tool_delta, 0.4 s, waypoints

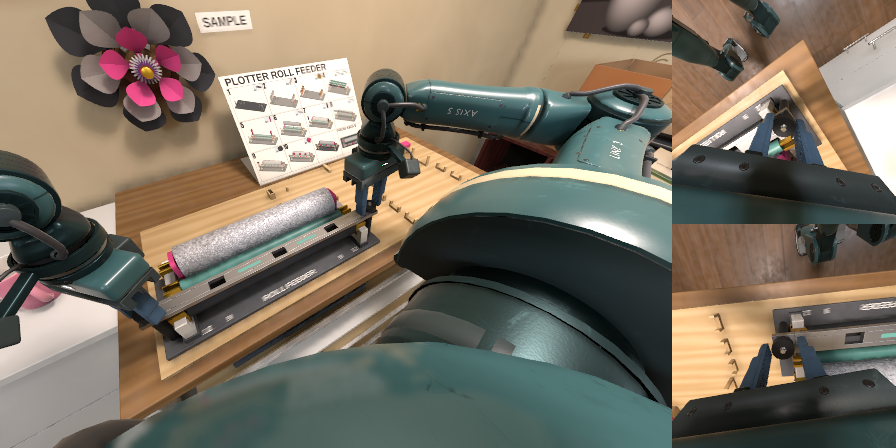R 69 328 387, -1 100 1, -75 0 -66, 37. L -273 330 154, 1 100 -1, -97 1 23, 28. Base. Head -45 45. Camera 1294, 0 71 71, 100 0 0

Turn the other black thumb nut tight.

R500500500499500394500 L500501500500500501472 B500500500 E501500
